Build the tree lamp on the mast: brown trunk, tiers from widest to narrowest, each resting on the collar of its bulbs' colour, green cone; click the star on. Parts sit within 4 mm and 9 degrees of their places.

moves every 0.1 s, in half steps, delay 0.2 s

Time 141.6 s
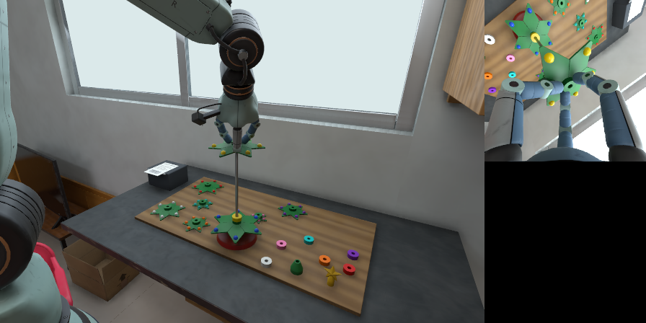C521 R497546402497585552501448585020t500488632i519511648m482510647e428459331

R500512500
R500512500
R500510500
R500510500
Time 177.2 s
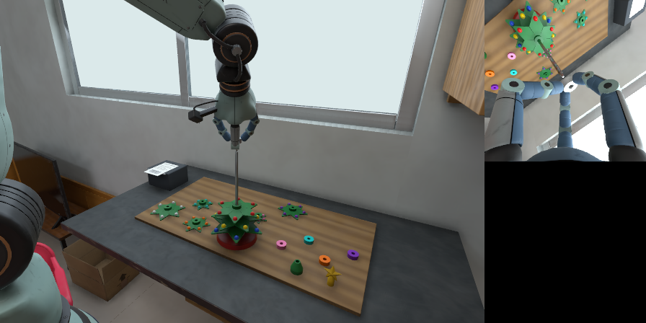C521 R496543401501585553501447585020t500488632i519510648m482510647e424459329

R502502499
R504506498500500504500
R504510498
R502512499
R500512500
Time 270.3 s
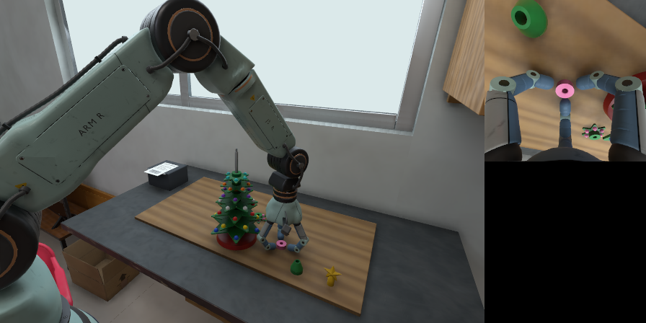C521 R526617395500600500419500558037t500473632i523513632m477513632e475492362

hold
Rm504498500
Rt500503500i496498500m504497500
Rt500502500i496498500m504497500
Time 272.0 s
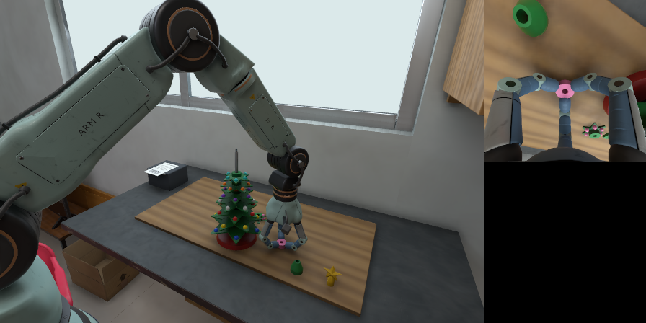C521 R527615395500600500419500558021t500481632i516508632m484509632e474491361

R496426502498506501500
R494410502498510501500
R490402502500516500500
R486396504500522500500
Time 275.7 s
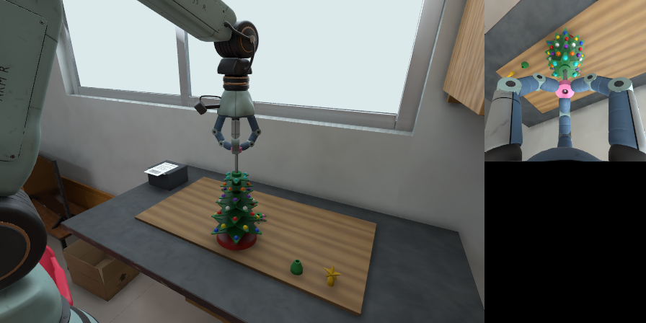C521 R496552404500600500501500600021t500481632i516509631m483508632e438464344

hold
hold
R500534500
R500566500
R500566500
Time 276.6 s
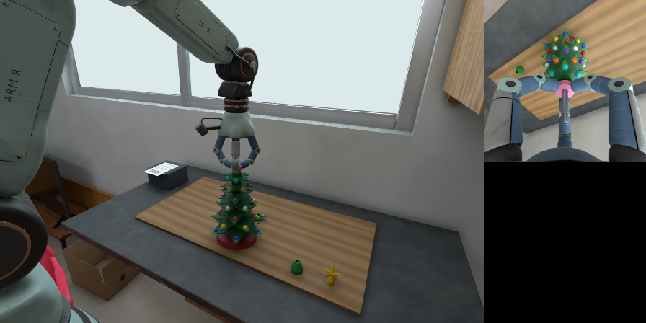C521 R496566404500600500501500600021t500481631i515509631m483508632e442466347

hold
Rt500504498i494497496m507497496
Rt500501499i498499499m503499499
Rt500499500i501501500m499500500
Rt500497500i503502500m497501500
Rt500495500i504503500m496502500
Rt500493501i506504500m494504500
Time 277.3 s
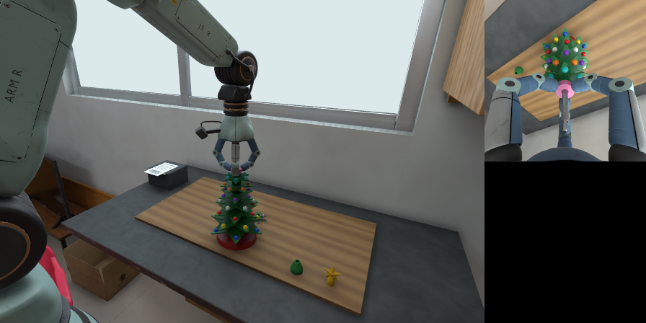C521 R495566404500600500501500600023t500480632i516509632m482509632e441466347

Rt500495501i505503501m496504501
hold
hold
hold
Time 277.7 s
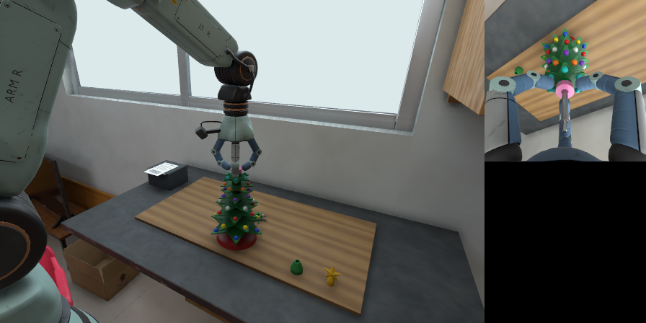C521 R495566404500600500501500600036t500473632i522513632m477513632e441466347

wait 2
R500486500
R500468500500502500500
R502446499500504500500
R505430502500508500500
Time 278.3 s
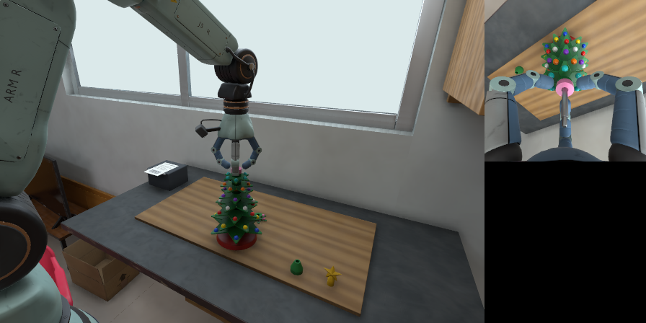C521 R495563404500600500501500600037t500473633i523513632m477513633e441465346

R509414511500516500500
R514410518498526501500
R518428522497532499500
R520456526497536499500
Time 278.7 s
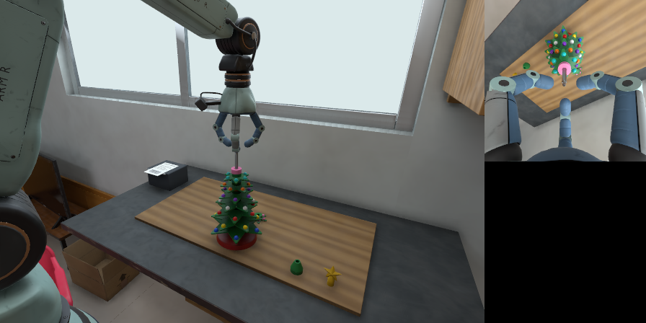C521 R497548406500600500510500599037t500473633i523513632m477513633e439464344

R519482529500538500500
R519504529500536500500
R518520527500536500500
R518532527500538500500
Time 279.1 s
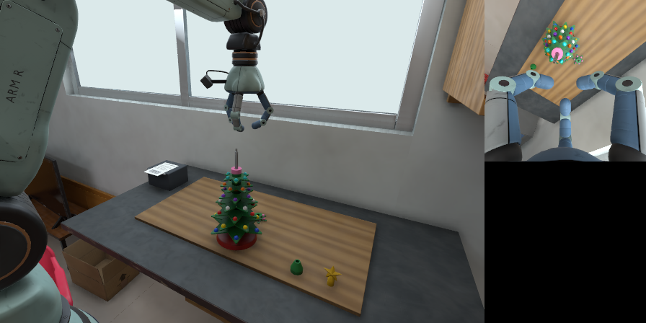C521 R501539411500600499537500593037t500473633i523513632m477513633e442466348

R516544528500538500500
R516556528500538500500
R516566526500538500500
R515570524500538500500
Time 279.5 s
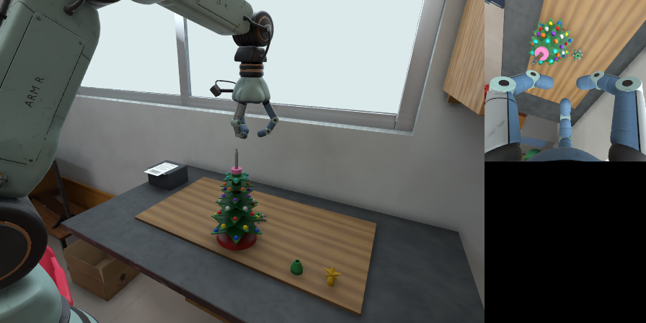C521 R505549418499600499564501577037t500473633i523513632m477513633e448471355

R515574524499536498500
R513580525501538497500
R512582523502538499500
R511586521502538499500
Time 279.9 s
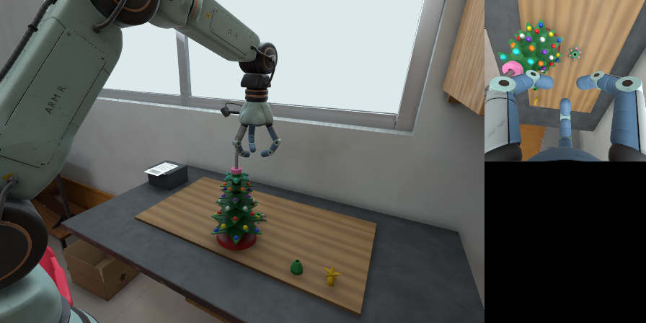C521 R508565423499600499583501556037t500473633i523513632m477513633e454477362

R512586517502536499500
R509588516501536497500
R510590513499538498500
R509586511500536500500
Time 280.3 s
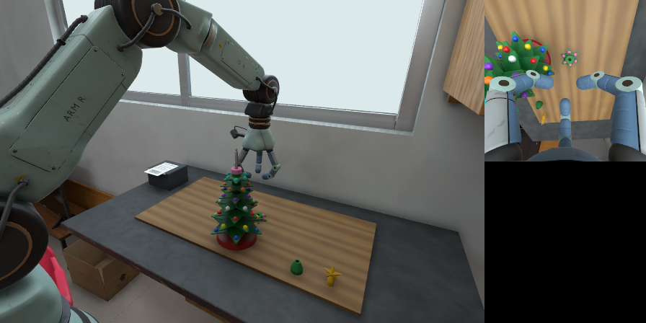C521 R511584427499600499595501530037t500473633i523513632m477513633e460485369

R508580509502534499500
R507566506501530497500
R505550502501522497500
R503534501501514497500
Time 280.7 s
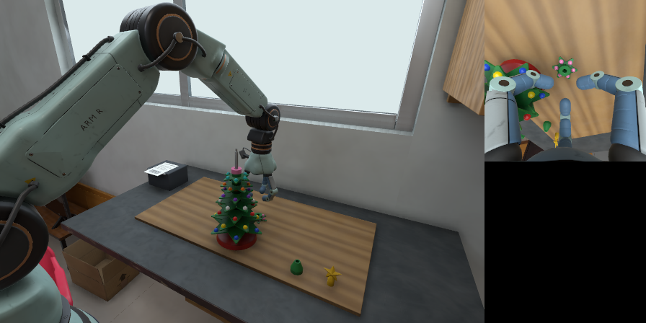C521 R513600429499600500600501507037t500473633i523513632m477513633e464491373

R502518499
R500506500500502500500
hold
hold
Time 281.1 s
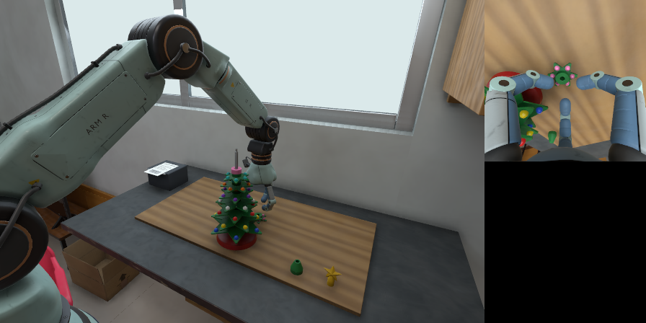C521 R513606429500600500600500498037t500473633i523513632m477513633e466495375

R498512496500502500500
R495526493
R495534493
R498536496
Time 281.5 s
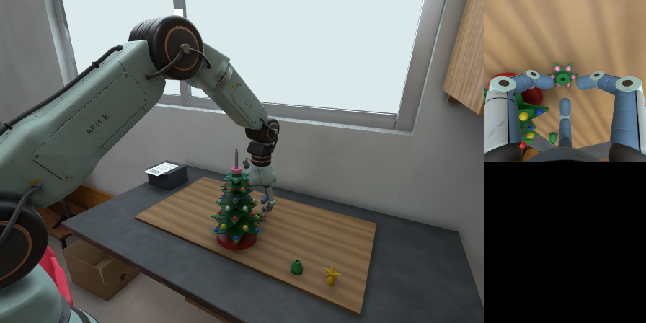C521 R513609429500600500600500497037t500473633i523513632m477513633e466496376

R499530498
R500520500
R500510500
hold
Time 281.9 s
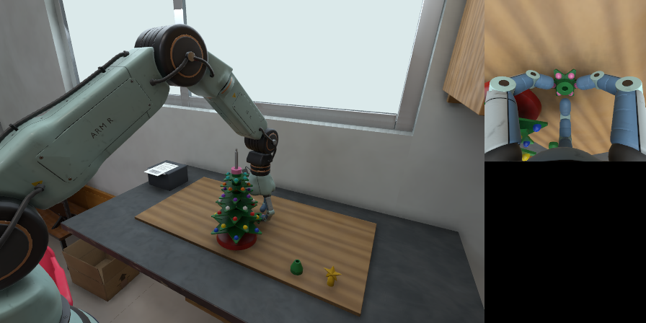C521 R512615428500600500600500497037t500473633i523513632m477513633e467498377

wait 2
Rt500507500i496498500m505497500
hold
Ri496497500
Rt500503500i496497500m505497500
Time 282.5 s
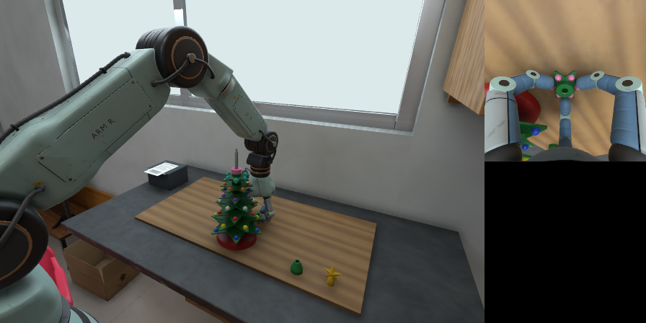C521 R512616428500600500600500497033t500476633i521513632m479512633e468499377

Rt500502500i496497500m505497500
Rt500503500i496498500
Rt500504500i496498500
Rt500500499i498499499m503498498
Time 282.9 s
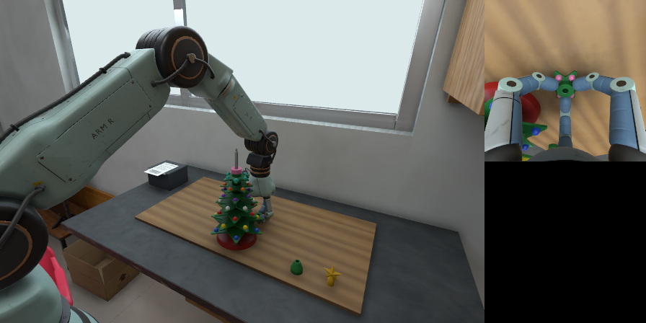C521 R512615428500600500600500497022t500481633i517509633m484509633e468499377

Rt500502497i495497496m506496495
Rt500504496i493496495m509495494
Rm508496495
hold
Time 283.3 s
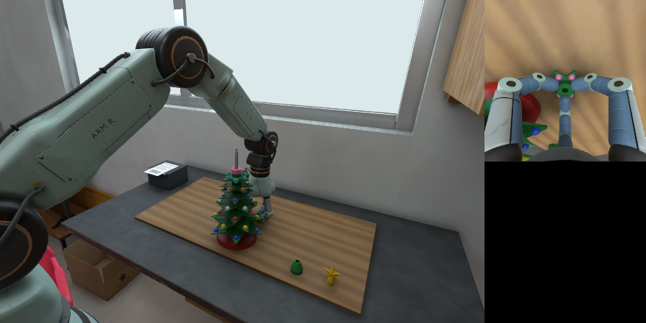C521 R512616428500600500600500497019t500481632i516508632m485508632e468499377

Ri493497496
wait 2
R500496500
R500490500
R500478500
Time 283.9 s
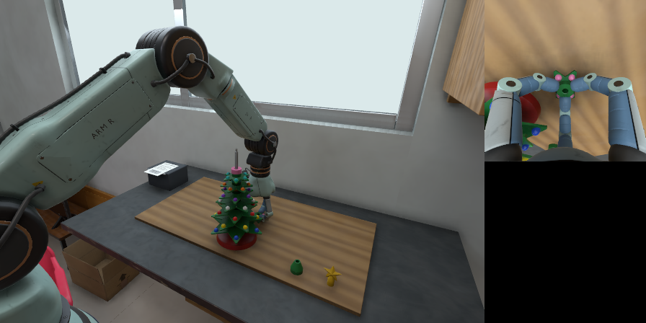C521 R512615428500600500600500497019t500481632i516508632m485508632e468499377

R499464498500498500500
R503442497500494500500
R504424494500490500500
R506406489500484500500
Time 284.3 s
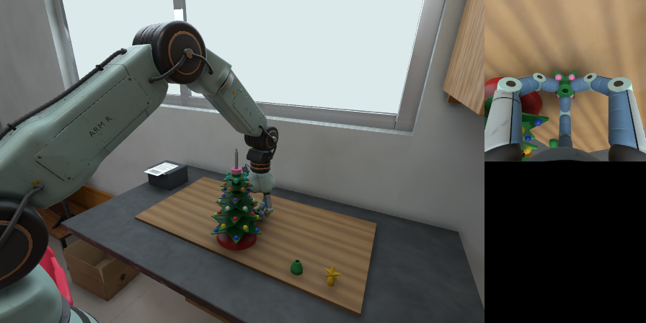C521 R512609428500600500600500498019t500481632i516508632m485508632e466495375

R506396484500476500500
R506396480501470502500i492496495m508496495
R507398475501464502500t500505498
R506408473498462501500
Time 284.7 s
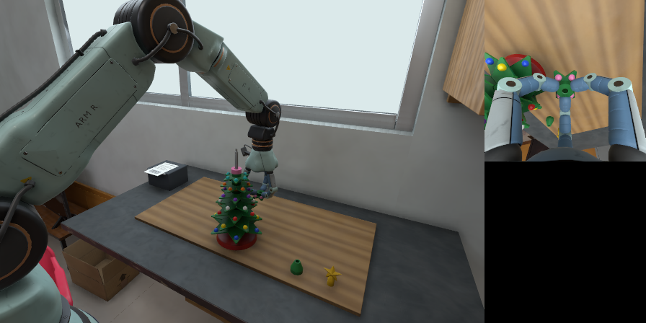C521 R514589425500600500599500513019t500481632i516508632m485508632e461485367

R504418474498462501500
R501428478498462501500
R499432477500462500500
R497440477500464500500
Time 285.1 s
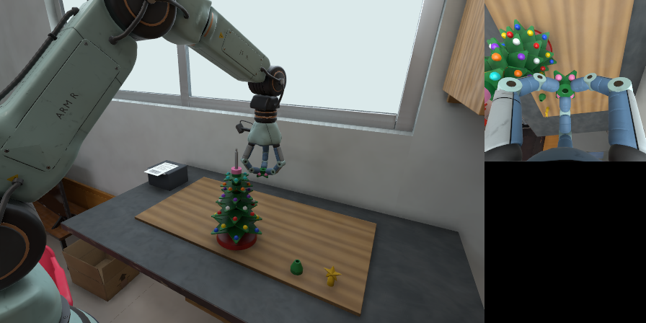C521 R515570420500600500592500540019t500482632i516508632m485508632e456478361

R494444476498462501500
R492450477498462501500
R490454478500462500500
R487458480500462500500
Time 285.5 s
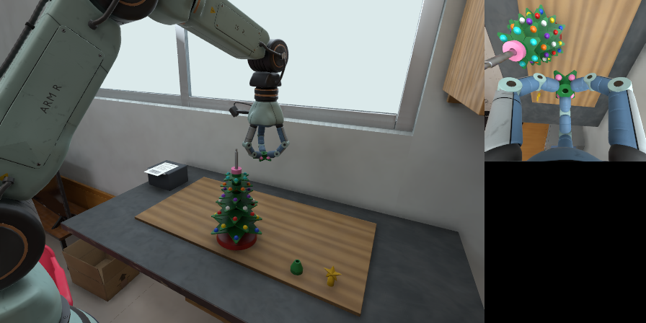C521 R514557415500600500577500564019t500482632i516508632m485508632e452473355

R482464479499464503500
R480468480499462503500
R479472481500462500500
R474480485500462500500
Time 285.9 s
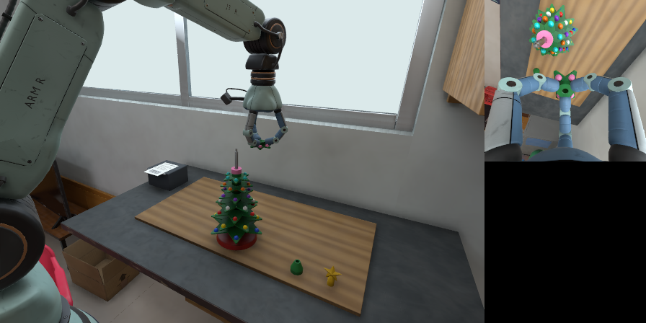C521 R511549411500600500559500581019t500482632i516508632m485508632e449470352

R470486487500462500500
R468494488498462501500
R466500487498464501500
R465506489501468502500
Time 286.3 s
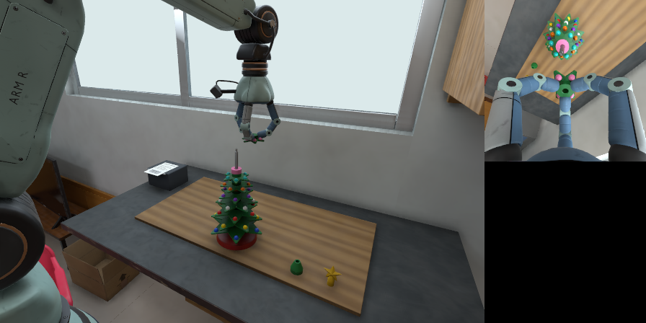C521 R505544407500600500529500596019t500482632i516508632m485508632e442466347

R468512492501470502500
R476512495500478500500
R483510496500486500500
R490506498500492500500
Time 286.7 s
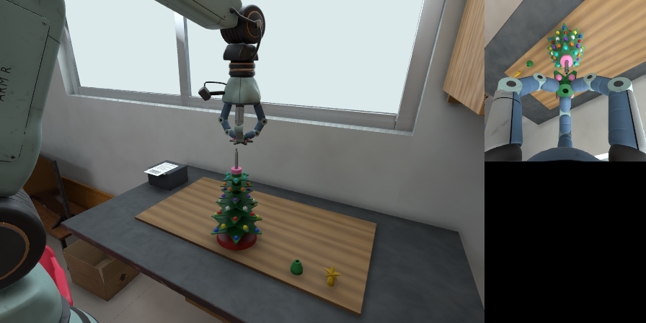C521 R498546405500600500506500600019t500482632i516508632m485508632e438464344

R496502500
hold
hold
hold
